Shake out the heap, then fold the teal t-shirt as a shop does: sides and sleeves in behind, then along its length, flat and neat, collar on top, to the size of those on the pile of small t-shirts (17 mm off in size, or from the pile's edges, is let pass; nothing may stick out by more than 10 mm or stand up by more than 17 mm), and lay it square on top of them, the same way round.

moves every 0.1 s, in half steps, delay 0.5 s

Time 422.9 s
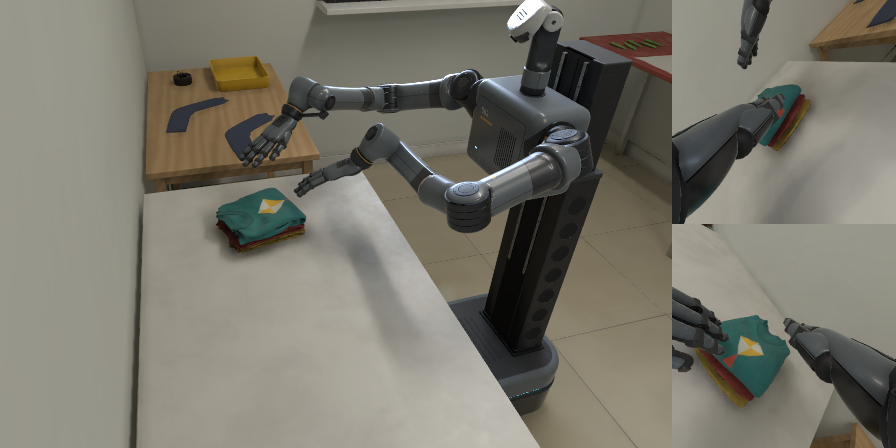C535 R456680584490599490431486429028t558603574i533643597m506653602r478644597e542662661 L498697562493600500600507503028t558397574i533358597m506347601r478356596e569651482

R517528507494496506500 L485506492499498511500
R516526505493496504500 L484508491499496511500
R515528506493496504500 L485510492499496509500
R515528506493496504500 L485512494499496511500
R512528504495498504500 L487512494499496511500
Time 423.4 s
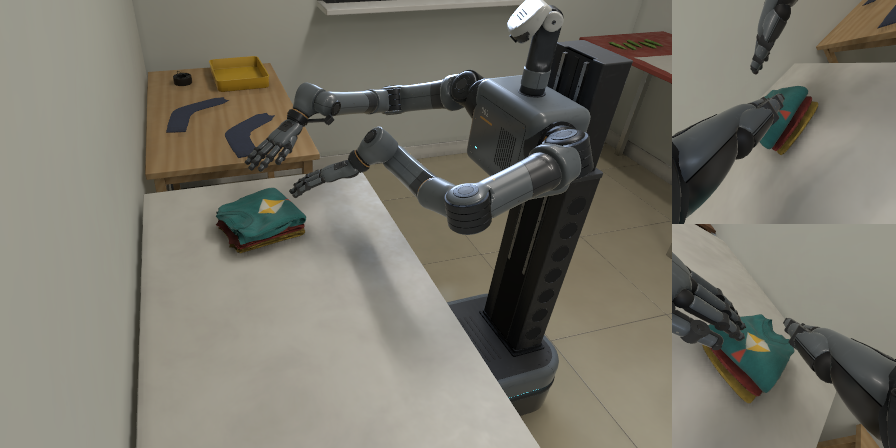C535 R459685585487598486433481429028t558603574i533643597m506653602r478644597e546665665 L494698560487599499599513505028t558397574i533358597m506347601r478356596e570651482

R511528503495498504500 L489512493499498511500
R511530501495496504500 L489514493499498511500
R509528501493496504500 L490516495499496509500
R507528502494496506500 L491516497501496508500
R505528503496496506500 L492516496501496510500
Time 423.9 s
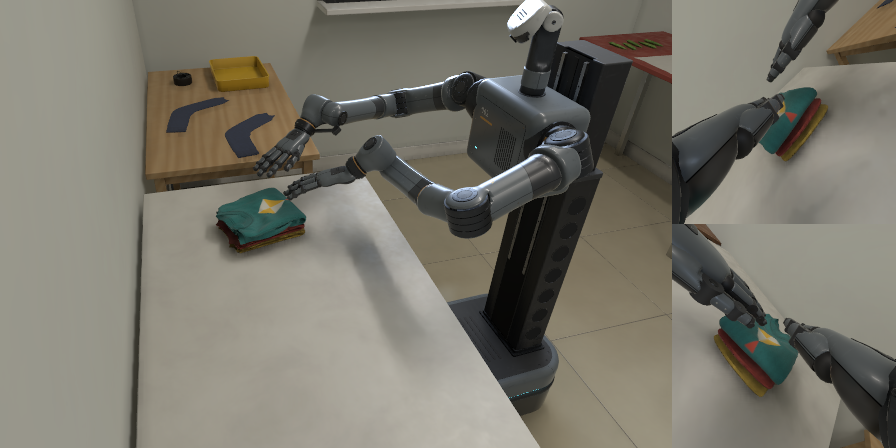C535 R463693587483596480436473428028t558603574i533643597m506653602r478644597e554670670 L490700558477597497597523508028t558397574i533358597m506347601r478356596e570654482

R504528499495498504500 L494516496499496511500e501508504
R503528497493498504500 L494518496499496509500
R503528497493498504500 L493520498499498509500
R503528495493498504500 L494524502499500509500
R503530491494500506500 L495528504499500509500
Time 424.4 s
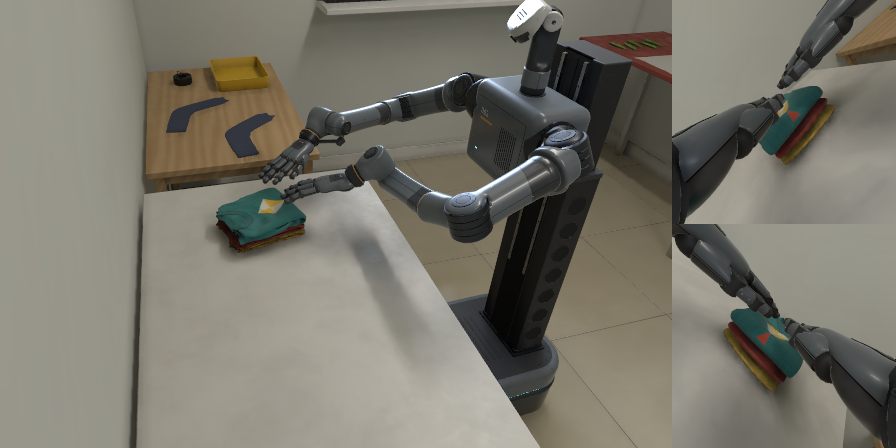C535 R465701587479594474441466427028t558603574i533643597m506653602r478644597e559674672 L486704557468595496594532511028t558397574i533358597m506347601r478356596e571658483

R503530491496500506500 L495532504498500507500
R500528494497500503500 L499532503499500504500
R499528498 L501530502501500504500
R500526500498500501500 L500526500e501508504
R502524499 L500522500
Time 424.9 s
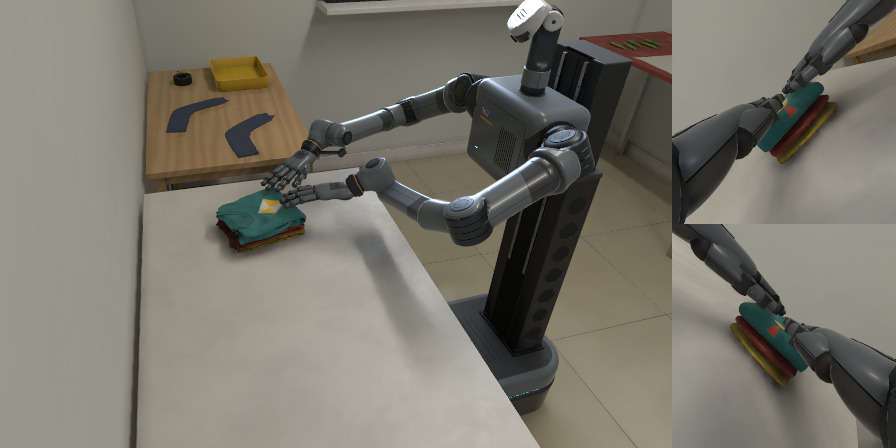C535 R466708586475591468444459428028t558603574i533643597m506653602r478644597e562678671 L484710556460591494591540512028t558397574i533358597m506347601r478356596e572661484

R502518499 L500516500
R500512500 L500512500
R500506500 L500506500r500500501
hold
R500502500 Lr500500501
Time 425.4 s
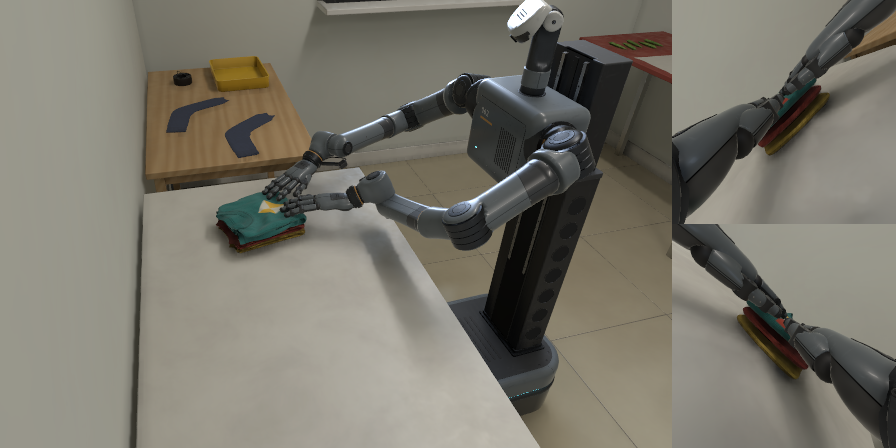C535 R466716585473590465444456430028t558603574i533643597m506653601r478644597e564682670 L484718557456590494589544512028t558397574i533358597m506347601r478356596e572666486

hold
Rr500499501
Rm500499502
hold
Rm500498503 Lr500501500
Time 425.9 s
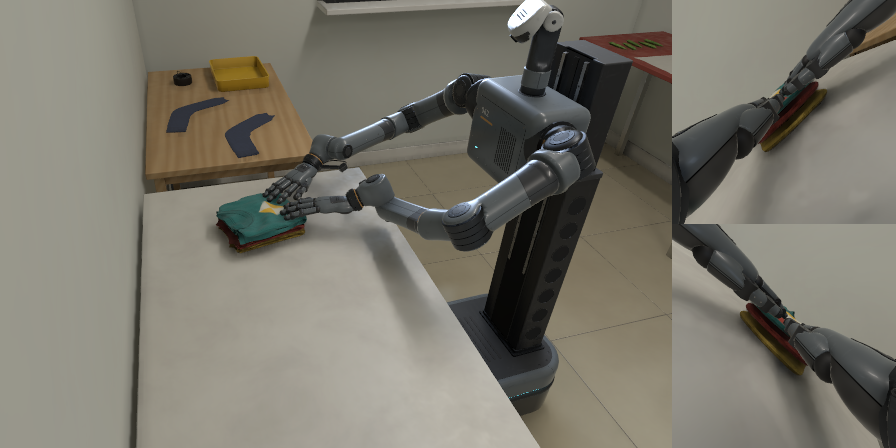C535 R466718585473590465445456430029t558603574i533643597m506654600r478645596e565682669 L484720557456590494589544512028t558397574i533358597m506347601r478355597e573667487

Rr500499502
Lr500501500
Rm500498501r500498502
Rm500498501r500499500
Rm500498500
Rm500498500r500499500
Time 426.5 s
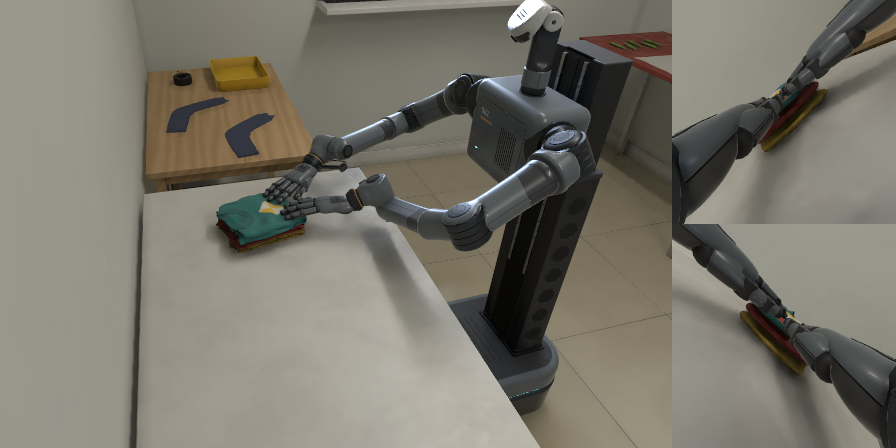C535 R466718585472590465445456430029t558603574i533643597m506654601r478645596e565683669 L484720557456590494589544512028t558397574i533358597m506347601r478356597e573667487

Rm500499498r500499501 Lr500500501
hold
Rm500498501
Rm500497503
Rm500498503
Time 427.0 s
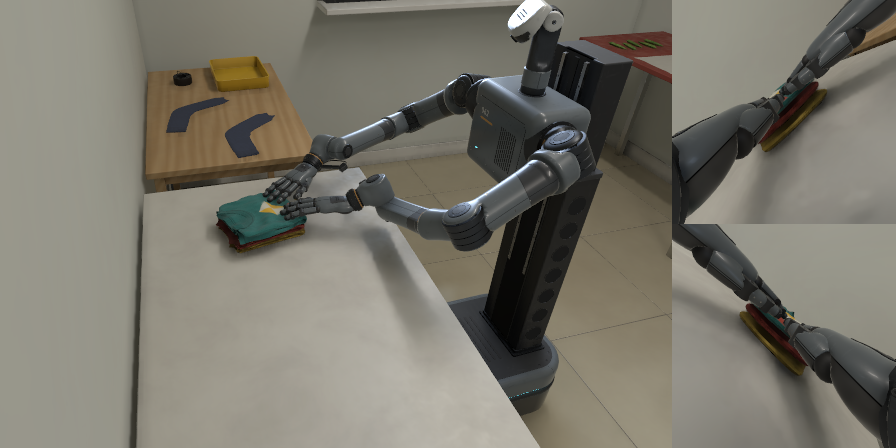C535 R466718585472590465445455430028t558603574i533643597m506652602r478644596e565682669 L484720557456590494589544512028t558397574i533358597m506347601r478356597e573667487

Rm500498503r500499502
Rm500498504 Lr500500499
R500502500 L500502500
R500504500 L500504500
R500506500m500500501 L500506500
R499508498m500501500 Lr500500501
R499508498 L500504500
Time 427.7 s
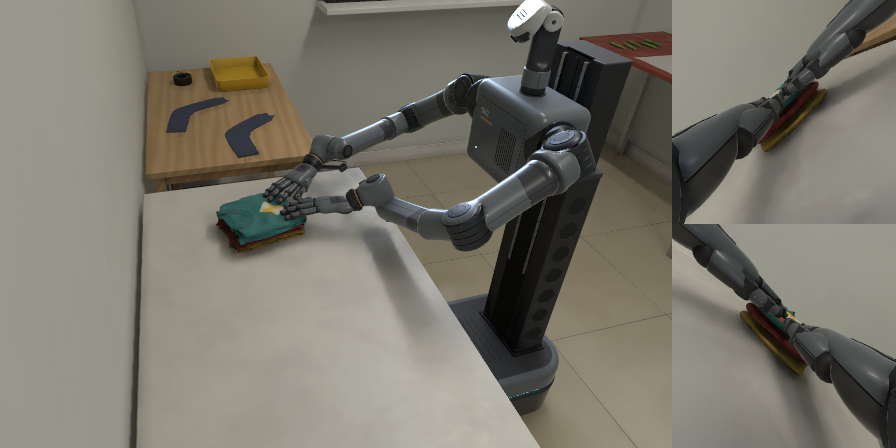C535 R466718585473590465445456430028t558603574i533643597m506651601r478644597e565682669 L484720557456590494589544512028t558397574i533358597m506347601r478356597e573667487

R500506500r500499501 L499504498
R500506500m500499501 L499504498
Rm500498502r500499501
Ri500500499 Lr500501501
Ri500500499 Lm500501501
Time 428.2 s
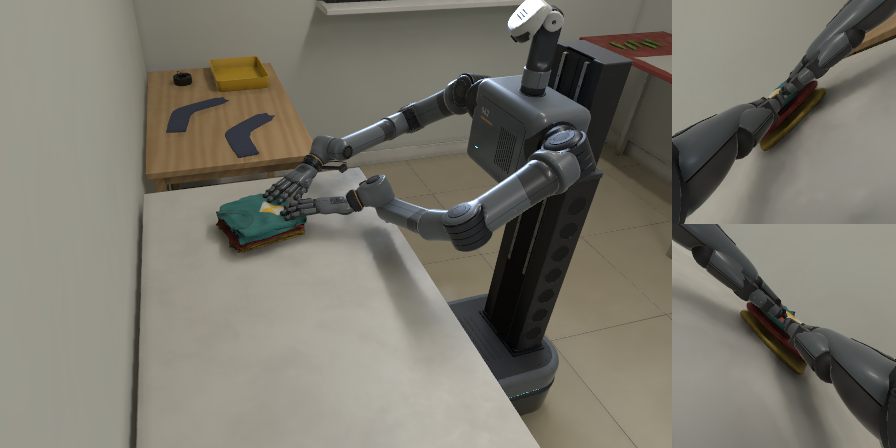C535 R466719585472589465445455430029t558603574i533643597m506654601r478644597e565683669 L484721557456590494589544512028t558397574i533358597m506347601r478355596e573667487

Rm500498502 Lr500501502
Ri500500498m500497502
Ri500500498
Ri500500497m500498502 Lr500501500
Rm500498503r500498502 Lr500500499
Ri500502494 Lr500501500
